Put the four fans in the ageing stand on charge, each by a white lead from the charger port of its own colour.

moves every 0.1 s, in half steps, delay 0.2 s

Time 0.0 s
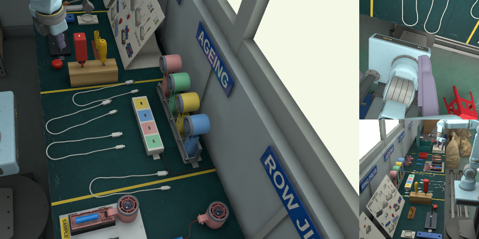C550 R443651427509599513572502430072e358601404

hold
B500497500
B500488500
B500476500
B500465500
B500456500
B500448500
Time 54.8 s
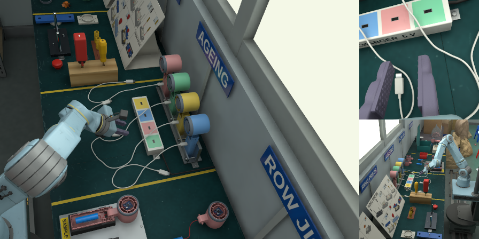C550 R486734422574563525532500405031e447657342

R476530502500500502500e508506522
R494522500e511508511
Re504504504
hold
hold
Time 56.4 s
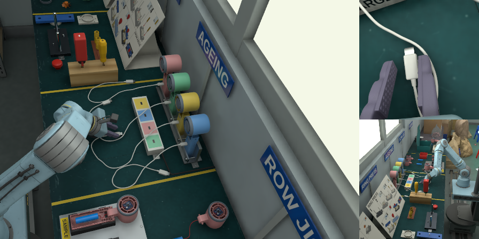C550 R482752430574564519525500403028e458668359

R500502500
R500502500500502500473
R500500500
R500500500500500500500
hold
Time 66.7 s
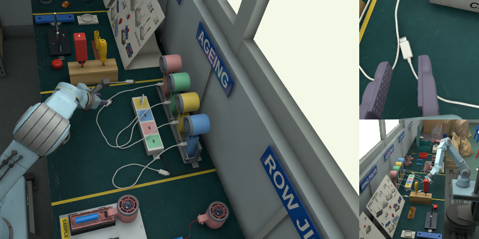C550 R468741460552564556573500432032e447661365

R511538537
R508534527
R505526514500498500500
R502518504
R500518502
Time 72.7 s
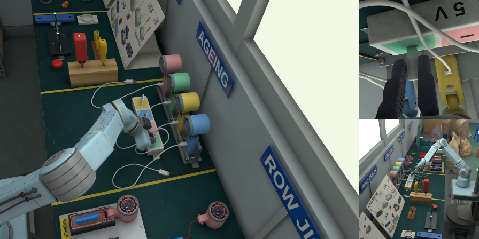C550 R514742426563576519469502595015e464671343

R500506502
R500514502
R500522502
R500528500e516518501
R500526500
hold
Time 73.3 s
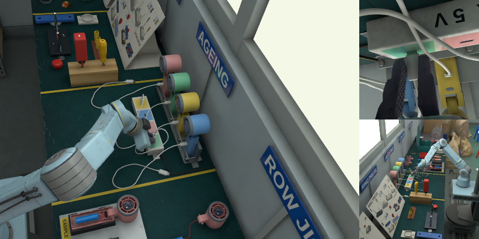C550 R513744426564575519469502595015e465673344

hold
R500508500
R500500500
R500498500
hold
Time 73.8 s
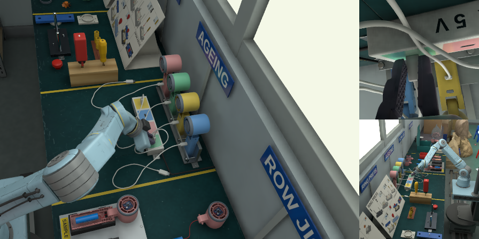C550 R513745426563575519469502595015e465673343

hold
R500500500500500500510
R500502500500500500515
hold
hold
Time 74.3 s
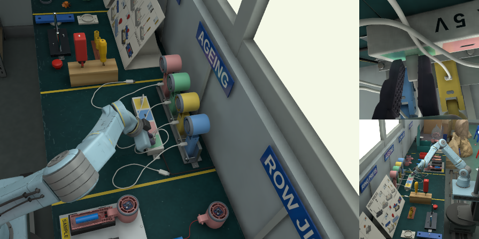C550 R513745426563576519469502595028e465673344

hold
R498498498
R488486497
R474470496
R458448495502502500500
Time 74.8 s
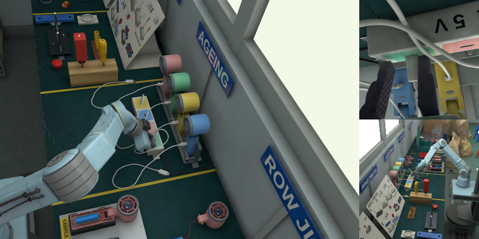C550 R512744426562576519469502595030e464672343

R448438496508508501500e447450490
R451446518525526506500e454460507
R463464543543546511511e460470535
R472476558555558512500e454470558
R478480560557560510500
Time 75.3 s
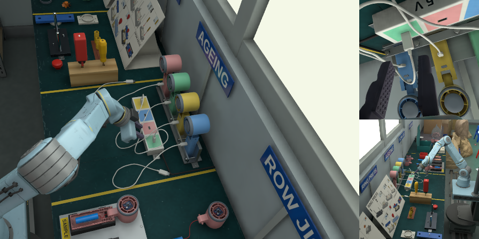C550 R501730429563574521488483598034e452661345

R480484560557562512500
R482486559561564514500
R484488551563564513500
R485492541565564515500e487500537
R488496533565562517500e490502529
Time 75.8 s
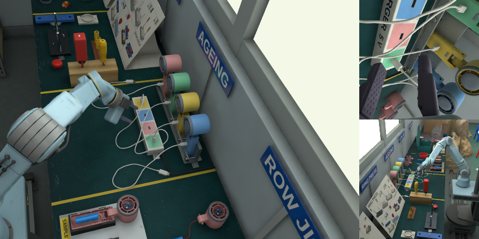C550 R495726445569569523544436563041e444657361

R494502525566560519500e490500523
R493504519566560519500e487498519
R495502514563560517500e487498519
R495504516563558517500e487500519
R495504514565558517500e489500519
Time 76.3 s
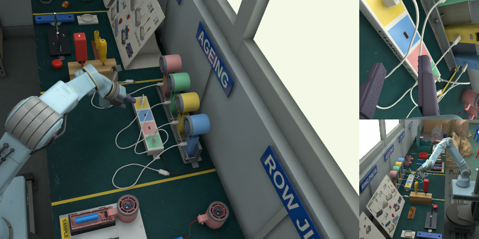C550 R493726452572565524569430484041e441657368

R495504514568560519500
R495504516566560519500
R495504520566560521500
R494508532556556524500
R496512548538544527500
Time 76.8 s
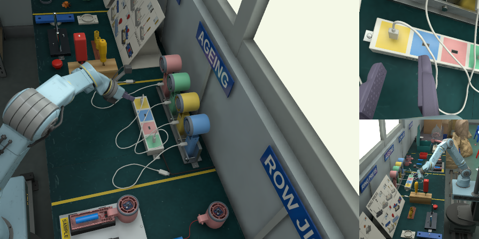C550 R492727456574563524548475416041e437658374

R497518568518530533500e534548552
R498520580503516536500e549568561
R498522580497508536500e547578565
R495518575492502533500e533576566
R499514566492500529500e521576569
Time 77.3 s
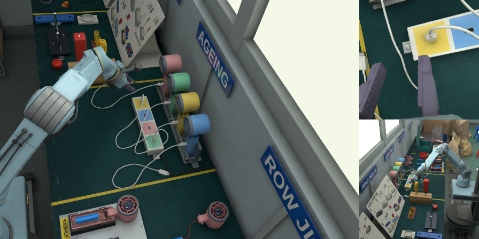C550 R491731475558580516527500404041e446672389

R499516562494500527500
R500516554494500523500
R500512548495500518500
R501512540497500514500e489574563
R502512532497500512500e484578559
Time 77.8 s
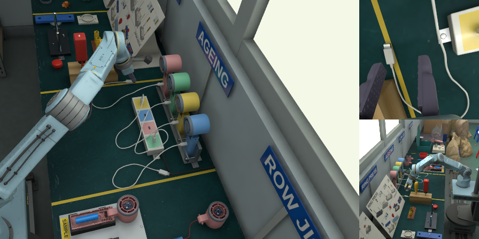C550 R490735491537592510527500404041e447693408

R501512518
R500506506498500502500
R502496500500500500500
hold
hold
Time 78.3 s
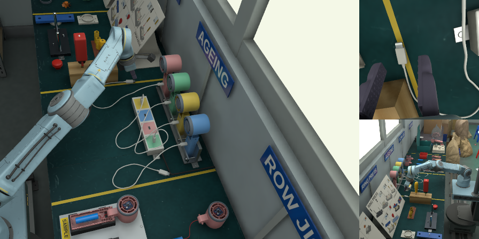C550 R490737495531595509527500404041e445704416

hold
hold
R498520504500500500504
R497540508e514516495
R495554508e520520497
R495552508
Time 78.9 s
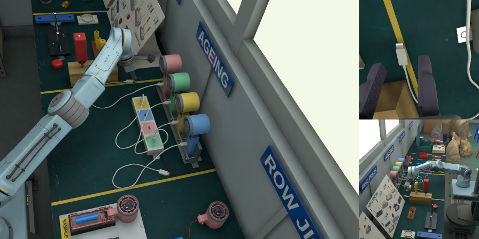C550 R490742496531595509527500404045e446706416

R496542506
R498530504
R500520502
R500518502
R502510500
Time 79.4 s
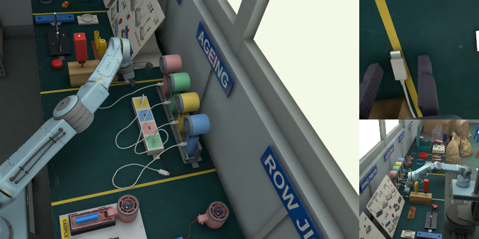C550 R489752498531595509527500404045e449709416

hold
R500500500
R498500500500502500460
R500500500500502500460
R500500500500500500460
